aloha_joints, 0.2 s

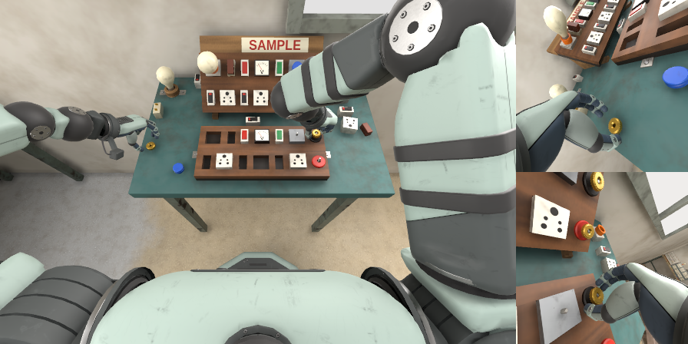R joints 129 -8 29 103 56 -12 61, 507 -166 53, 0 -1 -100, 52 -85 0, 34, tips 13 16 104, 20 62 105, 5 62 105, -8 34 55. L joints 138 63 17 110 21 -4 -79, 489 324 34, 1 0 -100, -86 50 0, 42, tips 12 -12 104, 20 -67 105, 5 -67 105, -8 -34 55. Torso joints 659. Base. Head 0 63. Camera 118 3 572, 45 0 -89, 0 -100 0
[2.415, 1.095, 0.304, 1.913, 0.359, -0.071, -1.380, 0.52, 0.012, -0.012, 0.104, 0.020, -0.067, 0.105, 0.005, -0.067, 0.105, -0.008, -0.034, 0.055, 2.260, -0.136, 0.502, 1.801, 0.975, -0.212, 1.070, 0.42, 0.013, 0.016, 0.104, 0.020, 0.062, 0.105, 0.005, 0.062, 0.105, -0.008, 0.034, 0.055, 0.659, 0.000, 0.000, 0.000, -0.001, 1.100]

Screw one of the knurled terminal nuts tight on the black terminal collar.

[2.413, 1.093, 0.305, 1.911, 0.358, -0.071, -1.379, 0.52, 0.012, -0.012, 0.104, 0.020, -0.067, 0.105, 0.005, -0.067, 0.105, -0.008, -0.034, 0.055, 2.340, -0.028, 0.442, 2.000, 0.753, 0.115, 0.718, 0.42, 0.013, 0.016, 0.104, 0.020, 0.063, 0.105, 0.005, 0.063, 0.105, -0.008, 0.034, 0.055, 0.659, 0.000, 0.000, 0.000, -0.001, 1.100]
